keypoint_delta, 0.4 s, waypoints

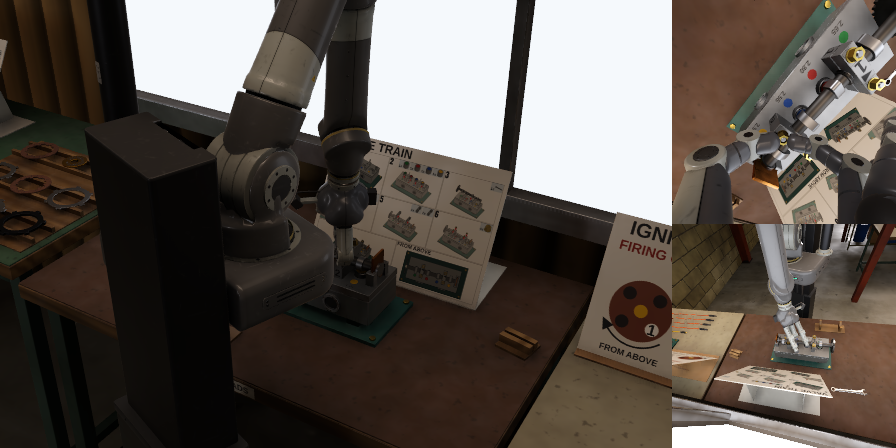R 11 919 1458, -2 99 17, -10 -17 98, 8, tips 0 -17 158, 30 124 157, 0 14 160, -30 125 157. Base. Camera 1078, 0 51 86, 100 0 0

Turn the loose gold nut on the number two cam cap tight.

R500500501500498507503500492t500503498i500497503m500495498r500497503 B500500500
